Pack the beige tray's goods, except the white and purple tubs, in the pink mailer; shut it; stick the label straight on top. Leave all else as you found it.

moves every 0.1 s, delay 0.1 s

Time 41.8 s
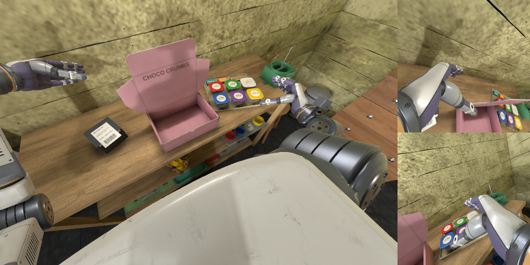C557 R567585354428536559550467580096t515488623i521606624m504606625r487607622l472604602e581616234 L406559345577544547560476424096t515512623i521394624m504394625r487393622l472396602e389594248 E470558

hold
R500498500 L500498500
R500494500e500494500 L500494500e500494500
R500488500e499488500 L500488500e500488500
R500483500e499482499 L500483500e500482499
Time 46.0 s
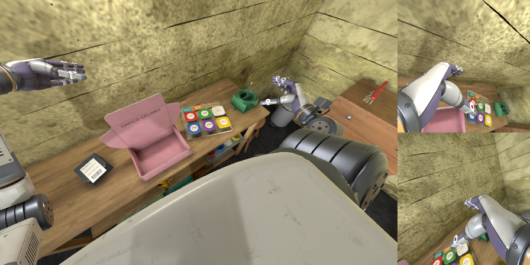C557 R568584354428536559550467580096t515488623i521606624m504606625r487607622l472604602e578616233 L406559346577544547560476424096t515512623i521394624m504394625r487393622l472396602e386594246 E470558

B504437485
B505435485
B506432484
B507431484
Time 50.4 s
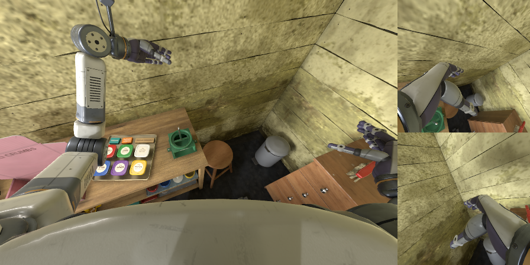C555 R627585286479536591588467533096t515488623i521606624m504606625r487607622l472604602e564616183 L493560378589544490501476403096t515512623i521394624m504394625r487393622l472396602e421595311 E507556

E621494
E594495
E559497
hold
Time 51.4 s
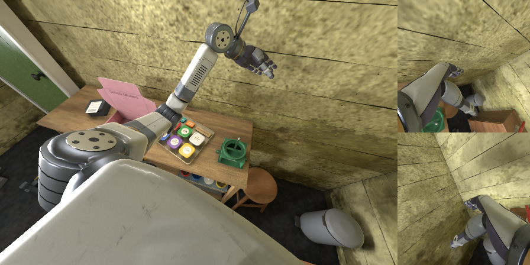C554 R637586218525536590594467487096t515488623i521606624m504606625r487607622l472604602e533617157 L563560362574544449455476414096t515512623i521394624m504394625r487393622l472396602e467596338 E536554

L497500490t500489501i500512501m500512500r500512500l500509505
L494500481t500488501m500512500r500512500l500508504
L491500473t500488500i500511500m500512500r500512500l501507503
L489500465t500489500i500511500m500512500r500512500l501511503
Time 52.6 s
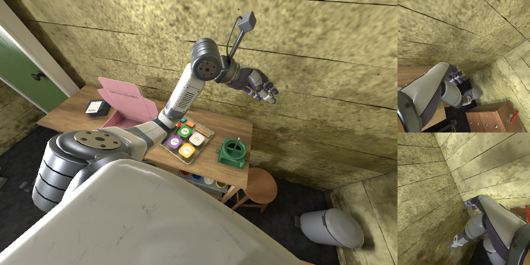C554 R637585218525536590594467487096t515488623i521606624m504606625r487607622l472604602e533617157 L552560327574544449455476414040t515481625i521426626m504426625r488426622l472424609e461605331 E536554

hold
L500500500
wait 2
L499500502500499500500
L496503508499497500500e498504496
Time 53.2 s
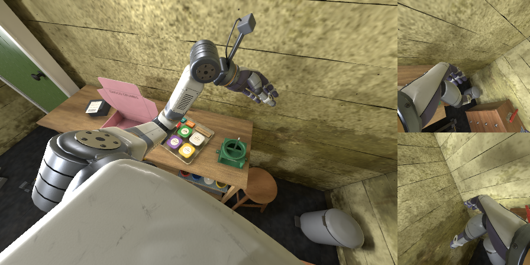C554 R637585218525536590594467487096t515488623i521606624m504606625r487607622l472604602e533617157 L551560326574544449455476414038t515479624i521427626m504427625r488426622l472424609e461605331 E536554

L491507516499494500500e495509491
L486512524498490500500e491514487
L480517531498486500500e487517483
L472523538497483502500e484520479
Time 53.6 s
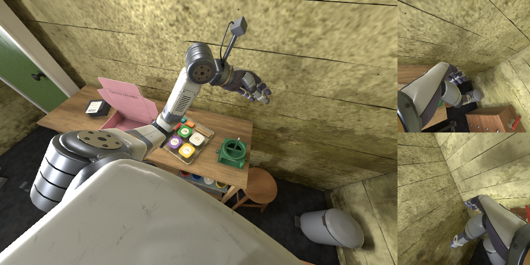C554 R637586218525536590594467487096t515488623i521606624m504606625r487607622l472604602e532617157 L547564335579542456465474410038t515479625i521427626m504427625r488426622l472424609e457610326 E536554

L463529543497480503500e480521474
L453536545496477505500e477521469
L442543546496474507500e474521465
L431547543496472510500e471519462
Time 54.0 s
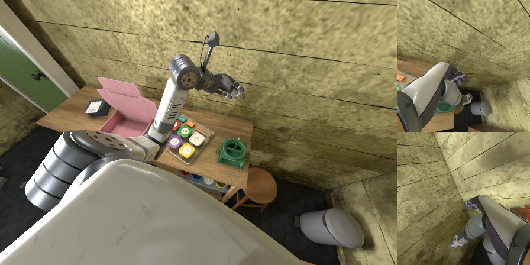C554 R637586218525536590594467487096t515488623i521606624m504606625r487607622l472604602e532617157 L530577354587545480494468405038t515479625i521427626m504427625r488426622l472424609e447619313 E536554

L418551538495471513500e469517459
L408552529495470515500e467513457
L400551520495469517500e466510455
L396545509495470519500e467505456
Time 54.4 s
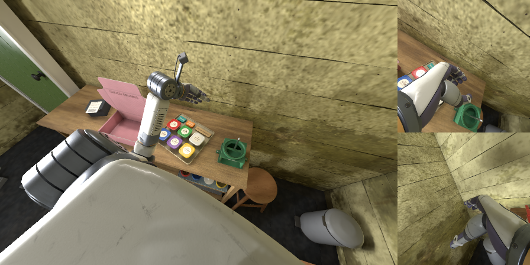C554 R637586218525536590594467487096t515488623i521606624m504606625r487607622l472604602e533617157 L495599369579561511539465415038t515479625i521427626m504427625r488426622l472424609e434625295 E536554

L393539499494472520500e467501457
L397531490494474521500e469497459
L403522483495476521500e471494462
L410513478496478520500
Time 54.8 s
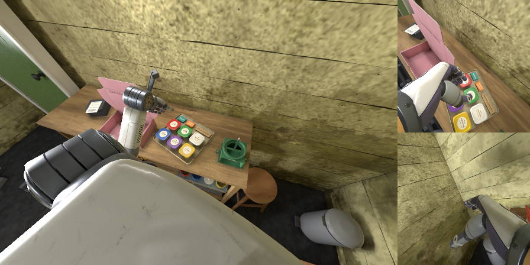C554 R637585218525536590594467487096t515488623i521606624m504606625r487607622l472604602e533617157 L455613370554579530573474437038t515479625i521427626m504427625r488426622l472424609e424625282 E536554

L421506476496481518500
L435501477496484515500
L450498481497487512500
L465497486498491509500
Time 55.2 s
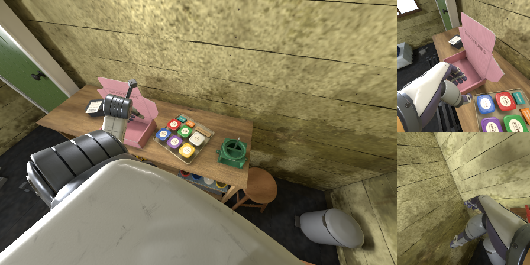C554 R637585218525536590594467487096t515488623i521606624m504606625r487607622l472604602e533617157 L417617360520591536593494464038t515479625i521427626m504427625r488426622l472424609e413621267 E536554

L480498492499495506500
L492499496
hold
hold
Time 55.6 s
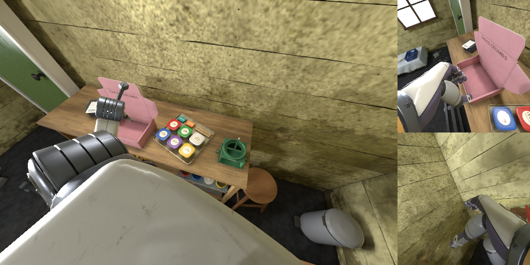C554 R637585218525536590594467487096t515488623i521606624m504606625r487607622l472604602e533617157 L409616356512593536595500470038t515479625i521427626m504427625r488426622l472424609e412620265 E536554

hold
L501504503
L502509507
L504516512e501500503
L506522517
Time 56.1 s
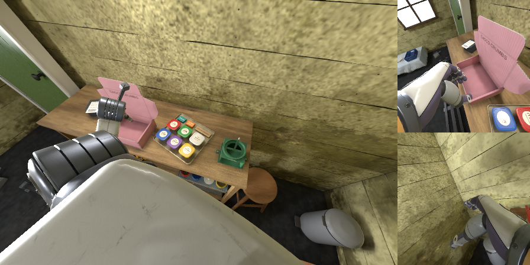C554 R637585218525536590594467487096t515488623i521606624m504606625r487607622l472604602e533617157 L410619359511593536595500470038t515479625i521427626m504427625r488426622l472424609e412620266 E536554

L507530523
L508536527
L509538526e510505511
L508538523499500500500e508504510
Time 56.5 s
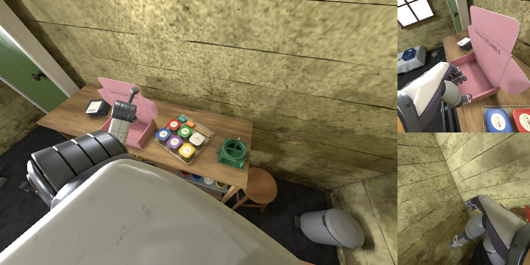C554 R637586218525536590594467487096t515488623i521606624m504606625r487607622l472604602e533617157 L413632368512593536595500470038t515479625i521427626m504427625r488426622l472424609e416622269 E536554

L506536518e508504507
L504532513e508504503
L502525507e507503499
L501519502e504502497
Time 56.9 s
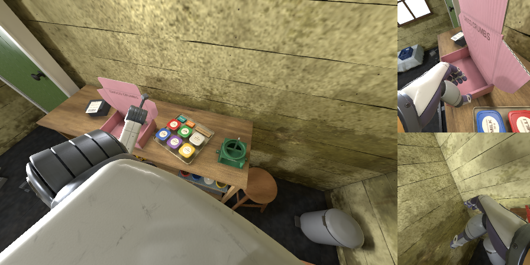C554 R637585218525536590594467487096t515488623i521606624m504606625r487607622l472604602e533617157 L415645375512593535595499470038t515479625i521427626m504427625r488426622l472424609e418623271 E536554

L500512500
L500508500
hold
hold
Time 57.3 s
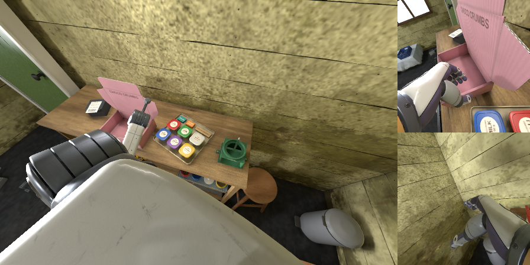C554 R637585218525536590594467487096t515488623i521606624m504606625r487607622l472604602e533617157 L416652376512593535595500470038t515479625i521427626m504427625r488426622l472424609e420624270 E536554

hold
L500505500
L500510500501499501500
L500516500
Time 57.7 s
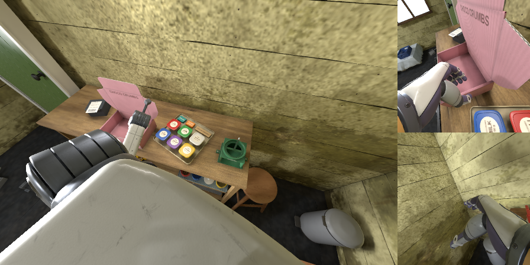C554 R637585218525536590594467487096t515488623i521606624m504606625r487607622l472604602e533617157 L416654376511593536595500470038t515479625i521427626m504427625r488426622l472424609e420624270 E536554

L501521500
L500523500
L500521500e502501497
L500517500e501500498
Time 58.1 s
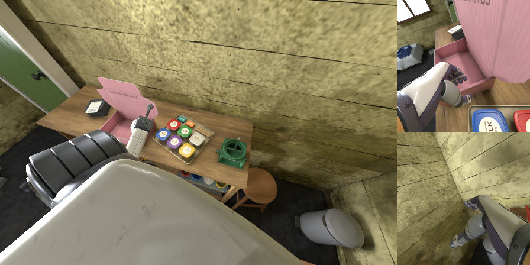C554 R637585218525536590594467487096t515488623i521606624m504606625r487607622l472604602e533617157 L416663376511593536596501470038t515479625i521427626m504427625r488426622l472424609e422625268 E536554

L500512500e501500499
L500507500
hold
hold
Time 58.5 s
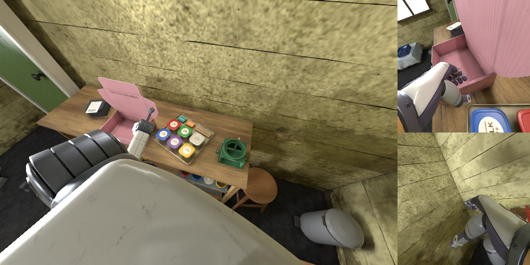C554 R637586218525536590594467487096t515488623i521606624m504606625r487607622l472604602e533617157 L416666376511593536596501470038t515479625i521427626m504427625r488426622l472424609e423625268 E536554

hold
Lt500495500i500506500m500505500r500505500l500505500
hold
Lt500495500i500506500m500505500r500505500l500505500
Lt500495500i500506500m500505500r500505500l500505500
Lt500496500i500506500m500505500r500505500l500505500
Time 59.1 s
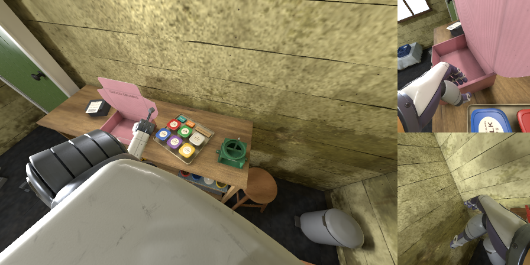C554 R637586218525536590594467487096t515488623i521606624m504606625r487607622l472604602e533617157 L416666376511593536596501470028t515475625i521433626m504431625r488431622l472429609e423625268 E536554

Lt500495500i500506500m500505500r500505500l500505500
Lt500495500i500506500m500505500r500505500l500505500
Li500506500m500505500r500505500l500505500
Lt500495500i500502500m500505500r500505500l500505500
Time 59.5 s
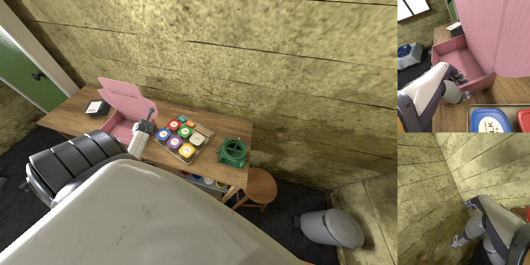C554 R637586218525536590594467487096t515488623i521606624m504606625r487607622l472604602e533617157 L416666376510593536596501470014t515468625i521440626m504438625r488438622l472436609e423625268 E536554

Lt500495500i500500499m500505500r500505500l500506500
Lt500495500m500505500r500505500l500506500
Lt500499500i500502500m500501500r500507500l500506500
Lt500493497i500505499m500502498r500502499
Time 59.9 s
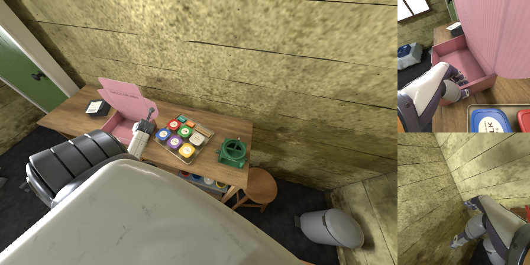C554 R637586218525536590594467487096t515488623i521606624m504606625r487607622l472604602e532617157 L416666376510593536596501470008t515465625i521441625m504443626r487443622l472443609e423625268 E536554

Lt501486495i500508498m500503498r500503499
Lt501481493i499509497m500504498r501504498l501502499
Lr501504499
L500500501
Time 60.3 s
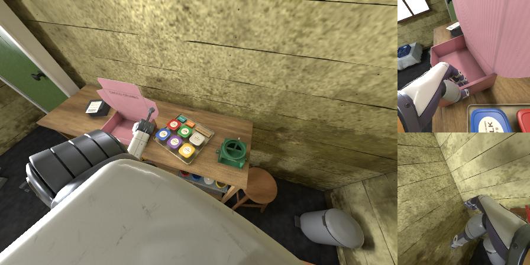C554 R637586218525536590594467487096t515488623i521606624m504606625r487607622l472604602e533617157 L416666376511593536595501470005t516464624i521444625m504444625r487445622l472446609e423625268 E536554

L499500504500499499500
L499499509500497499500
L499499515500496500500
L499500520500496500500
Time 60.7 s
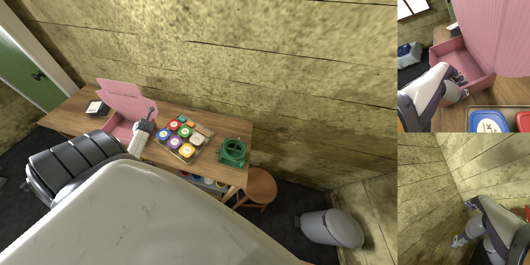C554 R637586218525536590594467487096t515488623i521606624m504606625r487607622l472604602e533617157 L415666379510593536596500473005t516464624i520444625m504444625r488445622l472446609e424626272 E536554

L498500523500495500500
L498499524500495500500
L498499524500495500500
L498500522500495500500i500509496l500499500
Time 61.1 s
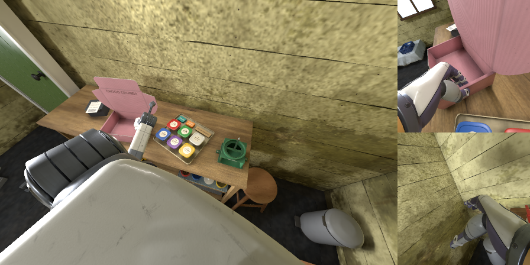C554 R637586218525536590594467487096t515488623i521606624m504606625r487607622l472604602e532617157 L415666387508593537598500478005t516464624i520444625m504444625r488446622l473447609e427626280 E536554

L497500520500496500500
L498499516500497500500
L499499511500498500500
L500500506
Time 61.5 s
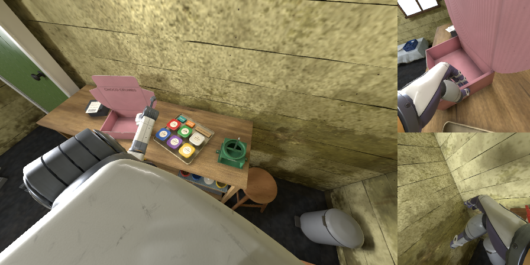C554 R637586218525536590594467487096t515488623i521606624m504606625r487607622l472604602e533617157 L414666396506593537599500484005t516464624i521444625m504445625r488447622l472446609e430625291 E536554

L500500502500499500500
L500499500
hold
hold
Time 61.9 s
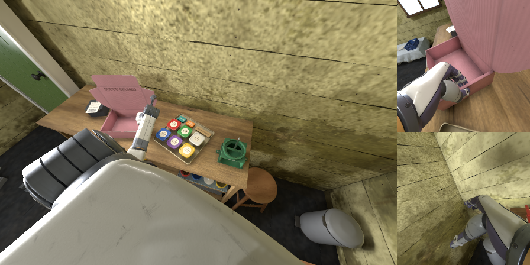C554 R637586218525536590594467487096t515488623i521606624m504606625r487607622l472604602e533617157 L414666397505593537599500486006t516464624i521443625m504444625r488446622l472446609e431625292 E536554

Lt500492497i500505498m500502499r500501500
Lt500499500i500500501m500501500r500501500
Lt500502500i500498500m500498500r500498500l500498500
Lt500504500i500496500m500495500r500496500l500495500
Lt500510499i500491499m500489500r500489500l500489500
Lt499515500i500485500m500488500r500486500l499484501
Lt499511500m500488500
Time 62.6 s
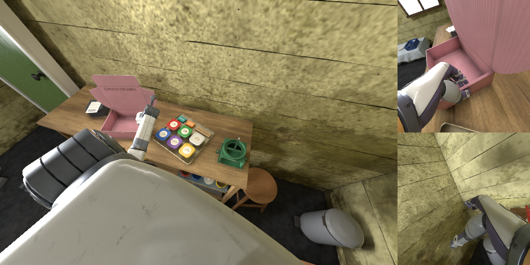C554 R637586218525536590594467487096t515488623i521606624m504606625r487607622l472604602e533617157 L414666397506593537599500486020t516471624i521437625m504437625r488439622l472438609e431625292 E536554

Lr500491500l500489500
Li500498500r500494500
hold
L500499500
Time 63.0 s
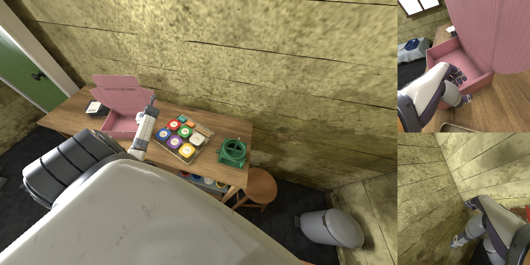C554 R637586218525536590594467487096t515488623i521606624m504606625r487607622l472604602e533617157 L414666397506593537599500486038t515480624i521427625m504428625r488428622l472425609e431625292 E536554

hold
L500496500e495499500
L500492500
L500485500
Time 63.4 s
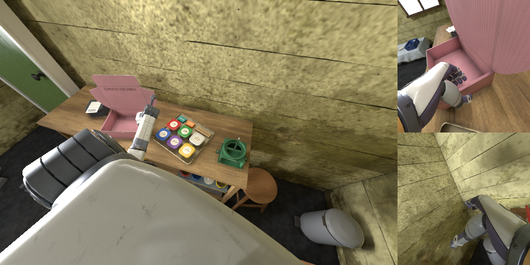C554 R637585218525536590594467487096t515488623i521606624m504606625r487607622l472604602e533617157 L413664397505593537599500486038t515480624i521427625m504427625r488427622l472424609e429625292 E536554

L500477500
L500472500
L500471500
L500476500
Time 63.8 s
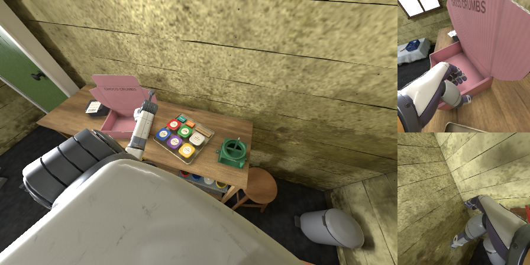C554 R637585218525536590594467487096t515488623i521606624m504606625r487607622l472604602e533617157 L414656397506593537599500486038t515480624i521427625m504427625r488427622l472424609e429624293 E536554

L500483500
L500491500
hold
hold
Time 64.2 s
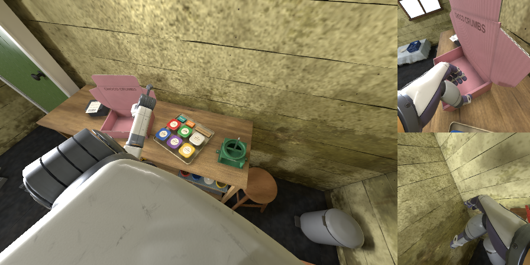C554 R637585218525536590594467487096t515488623i521606624m504606625r487607622l472604602e533617157 L414648397506593537599500486038t515480624i521427625m504427625r488427622l472424609e428623294 E536554

L500500500
hold
Li500498500
Lt500507502i499490502m500508496r500505498l501501500
Lt500519501i497480501m501521480r501522485l503515496
Lt500524500i495473499m502528461r502533464l507533481
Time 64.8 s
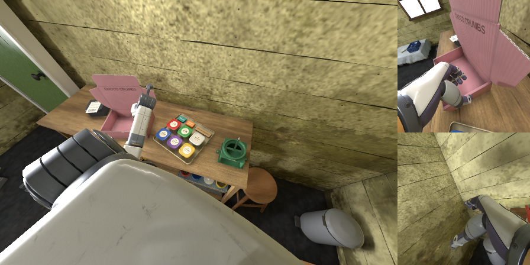C554 R637585218525536590594467487096t515488623i521606624m504606625r487607622l472604602e533617157 L414648397506593537599500486046t515488626i520416627m504437618r488435618l473428608e428623294 E536554

Lt500523498m502519457r502525456l506534463
Lt500516497i497488497m501507472r501511465l502521460
Lt500508498l502504471
Lm500500496r500501493l501499487
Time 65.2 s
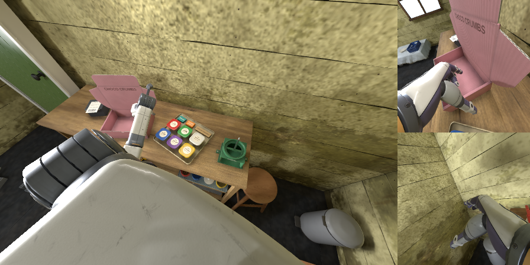C554 R637585218525536590594467487096t515488623i521606624m504606625r487607622l472604602e533617157 L414648397506593537599500486070t515510624i516396624m506456577r490460573l478463568e428623294 E536554

Lr500500497l500499496
Lr500500498l500500498
Lr500500498
hold
Lr500499499
Lr500499499
hold
hold
Lr500500499
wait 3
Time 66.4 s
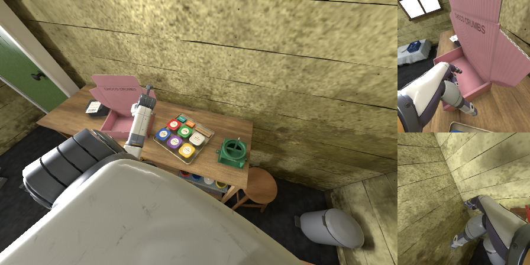C554 R637585218525536590594467487096t515488623i521606624m504606625r487607622l472604602e533617157 L414648397506593537599500486072t515512623i515395624m506456574r490460566l478461560e428623294 E536554

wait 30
L503500497500501500500t500496501i500506502
L508500493501502500500
L516501487501504499500t500495501e499503486
L523501482501505499500e500505481
L531501475501507500500e503507474
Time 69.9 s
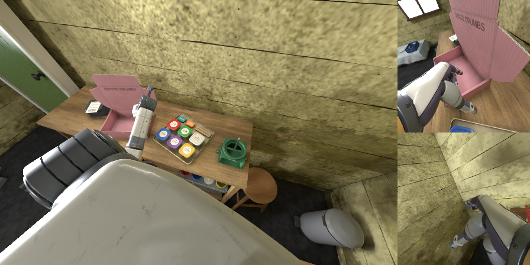C554 R637585218525536590594467487096t515488623i521606624m504606625r487607622l472604602e533617157 L418648393508592538598499482064t515507624i515400626m506456574r490460566l478461560e428625288 E536554

L537501470501508500500e506508469
L541501467502509499500e506507467
L543501466502509499500e506506466
L543501466502509499500e503503467
